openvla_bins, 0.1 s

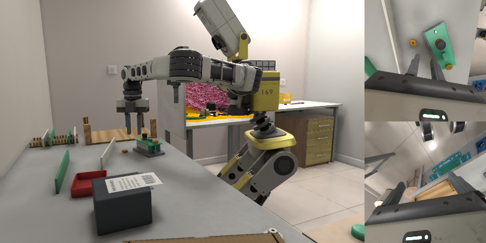R -30 -111 1295, 2 99 17, 1 17 -99, 110. L -179 36 945, 1 99 17, 100 0 -7, 28. Base. Camera 1022, -2 -99 -17

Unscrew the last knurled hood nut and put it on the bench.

128 128 128 128 128 128 255 137 128 124 129 164 133 65 128 128 128
